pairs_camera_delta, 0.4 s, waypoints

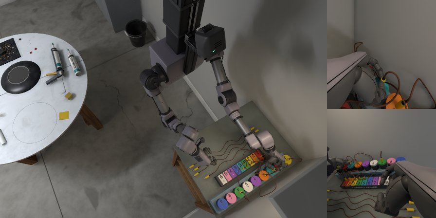R 283 266 1147, 64 -3 77, 34 90 -25, 9, tips 16 30 108, 22 63 110, 5 43 75, -11 40 66, -27 37 60. L 654 361 1177, -10 94 31, -99 -8 -9, 0, tips 15 -36 108, 22 -56 110, 5 -45 62, -12 -43 56, -28 -40 51. Base. Camera 1367, -1 -38 -92

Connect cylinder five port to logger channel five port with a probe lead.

R: position x=+0 y=+0 z=+0 rotation rx=+0.4 ry=+0.2 rz=+0.5 thumb thumb_x=+0 thumb_y=-1 thumb_z=+0 index index_x=+0 index_y=+0 index_z=+0 middle middle_x=+0 middle_y=+0 middle_z=-1 ring ring_x=+0 ring_y=+1 ring_z=+0 little little_x=+0 little_y=+0 little_z=+0 | L: position x=-1 y=+1 z=+5 rotation rx=-0.3 ry=-0.4 rz=+0.2 grip=+1 thumb thumb_x=+6 thumb_y=-27 thumb_z=-18 index index_x=-2 index_y=+24 index_z=-20 middle middle_x=+0 middle_y=+0 middle_z=+0 ring ring_x=+0 ring_y=+0 ring_z=+0 little little_x=+0 little_y=+0 little_z=+0
